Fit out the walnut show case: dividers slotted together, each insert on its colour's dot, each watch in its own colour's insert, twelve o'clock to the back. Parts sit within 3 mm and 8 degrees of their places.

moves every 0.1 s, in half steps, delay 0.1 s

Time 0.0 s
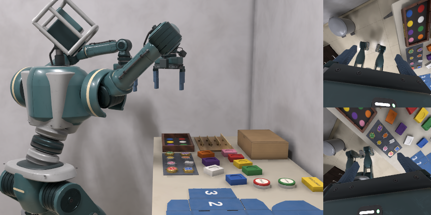C510 R507540590501600500584499445110e503492515 L456549658500600500584500446110e385506677

hold
B500500498
B501498491
B501496482
B502494473
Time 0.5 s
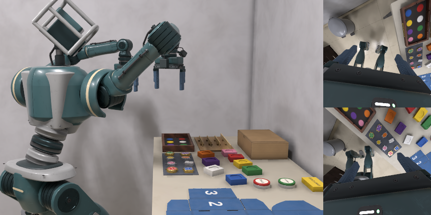C510 R508539588501600500583499444110e503492514 L458549657501600500583500444110e386506677

B502493465
B503492457
B503490450
B503488443
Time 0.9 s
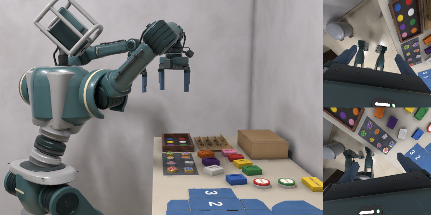C510 R513540571501600500574499433110e498492498 L473549646500600500575500433110e406506676

B503487436
B504486431
B504485427
B504485424
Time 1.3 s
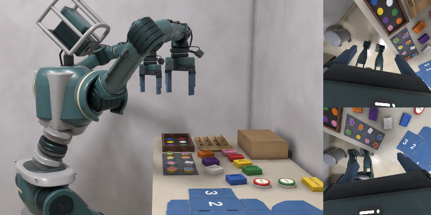C510 R517540548501600500561499421110e490492482 L491549630500600500561500421110e426506672

B504484422
B505484420
B505484419
B504484420
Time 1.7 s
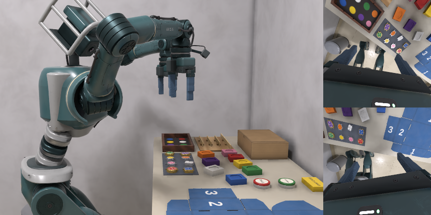C510 R514540514501600499537499407110e468492455 L511549599500600500538500407110e463506656

B504484421
B504484424
B504485427
B504486432
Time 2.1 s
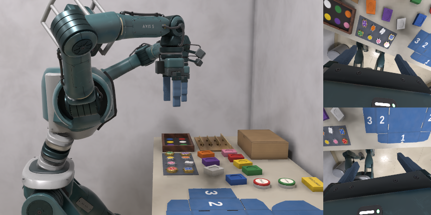C510 R504540486500600499514499401110e445492439 L521549569500600500515500401110e488506635

B504487437
B503488443
B503490450
B503492457
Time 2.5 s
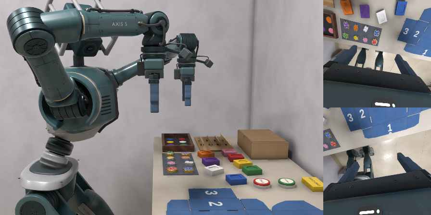C510 R492540466500600499497499400110e426492431 L524549545500600500497500400110e503506616

B502493465
B501495474
B501496482
B501498491
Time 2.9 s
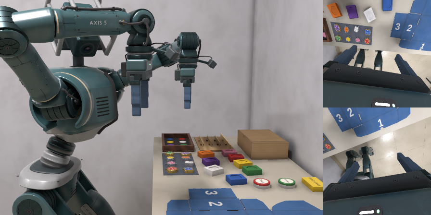C510 R485540458500600499488499401110e417492428 L523549534500600500489500401110e509506606

hold
hold
hold
hold
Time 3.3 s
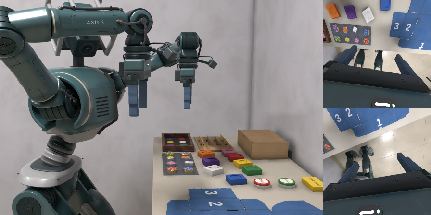C510 R485540458500600499488499401110e416492428 L524549534500600500488500401110e509506606

L502500502
L506500523500506500500
L513500547500512500500
L521500572500520500500
L528500590500524500500
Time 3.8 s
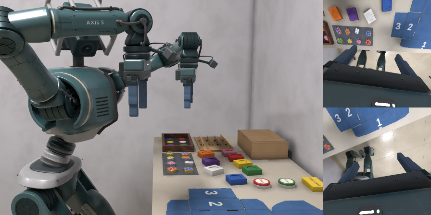C510 R485540457500600499488499401110e416492428 L525549538500600500484500401110e509507611

L531500598500526500500e487516583
L528500600500526500500e481514580
L528498600502526500500
L530500600502528500500
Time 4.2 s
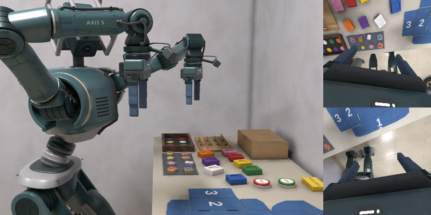C510 R485540458500600499488499401110e416492428 L531549559500600499465499406110e507511628

L530500600500528500500
L530500600500526500500e470516562
L528500600502526500500e462500557
L528498600502526500500e463500551
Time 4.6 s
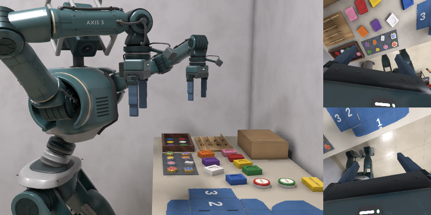C510 R485540458500600499488499401110e416492428 L537549582500600499447499415110e501516644

L530498600500528500500e468512545
L530500600500528500500e471520542
L530502600502526500500e474516534
L530500600502526500500
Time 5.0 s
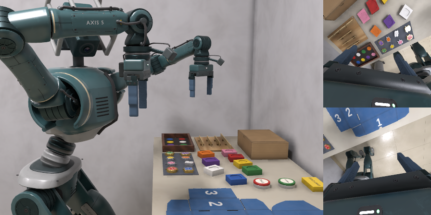C510 R485540458500600499488499401110e416492428 L544549607500600499429499430110e492518656

L531498598500528498500
L531500598500528498500
L530500600500528500500
L529504598502528500500
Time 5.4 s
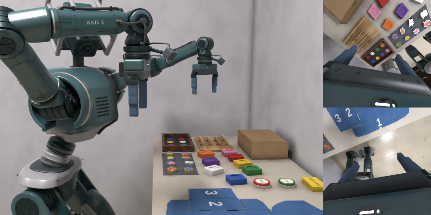C510 R485540458500600499488499401110e416492428 L551549629500600499416499446110e488521660

L528524592502528498500e490506511
L524546579500526498500
L514572551500526500500
L509596522502528500500
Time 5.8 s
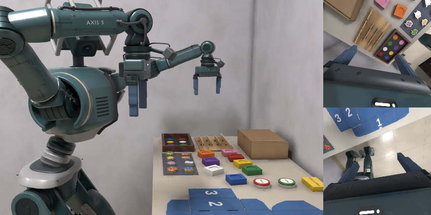C510 R485540458500600499488499401110e416492428 L556556648500600499407500464110e486525663

L503604507502528498500
L500604500500526498500
L500602498498526500500
L500596498500524500500
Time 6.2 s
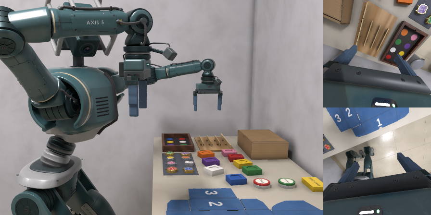C510 R485540458500600499488499401110e416492428 L556579649500600500401500484110e484534666

L500576500500520500500
L500552500500514500500
L500526500
hold
